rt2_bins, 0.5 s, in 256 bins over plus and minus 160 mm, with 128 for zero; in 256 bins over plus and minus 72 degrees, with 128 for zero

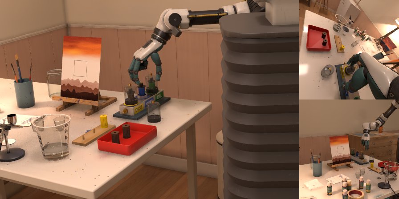R 390 -370 869, 0 -1 -100, 92 40 0, 61, tips 15 9 124, 24 84 125, 6 85 125, -10 40 66, -22 39 59. Base. Camera 205 1306 1338, 10 -95 -31, -99 -9 -6

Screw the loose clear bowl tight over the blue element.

0 114 162 103 128 127 155 93 128 128 128 128 128 128 128 128 128 128 128 128 128 128 128 128 128 128
